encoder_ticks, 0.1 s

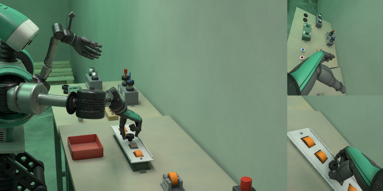R joints 96 35 -103 108 52 -60 70, 504 -24 74, -1 0 -100, 96 29 -1, 27, tips 15 18 124, 15 76 125, 6 43 74, -10 40 66, -22 39 59. L joints 32 47 17 140 35 -114 132, 444 361 375, 90 -29 -34, -12 -89 43, 96, tips 15 12 123, 21 -106 124, 4 -106 125, -13 -107 122, -28 -104 102. Torso joints 285. Base. Camera 89 -1733 796, 25 92 -30, 96 -26 1
3137,2450,871,3280,2638,1364,2840,27,15,18,124,15,76,125,6,43,74,-10,40,66,-22,39,59,2410,2586,2246,3639,2443,755,3551,96,15,12,123,21,-106,124,4,-106,125,-13,-107,122,-28,-104,102,285,0,0,2048

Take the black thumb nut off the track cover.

3114,2361,897,3248,2602,1137,3123,27,16,18,125,15,76,125,6,43,73,-10,40,66,-21,39,59,2409,2585,2246,3639,2442,756,3550,96,15,12,123,21,-106,124,4,-106,125,-13,-107,122,-28,-104,102,285,0,0,2048
